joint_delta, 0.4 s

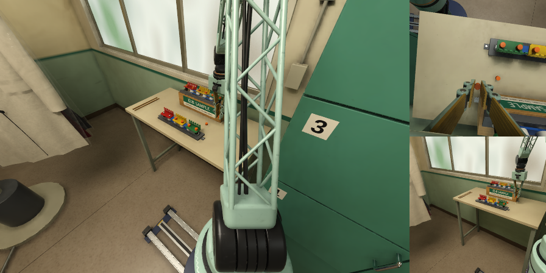R joints 52 30 112 -1 38 -141, 453 -544 113, 0 0 -100, 100 0 0, 18. Torso joints 80. Base. Camera 31 145 665, 45 -58 -68, -79 -61 0

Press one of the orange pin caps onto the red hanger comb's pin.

R481495496506510515490 B500500500
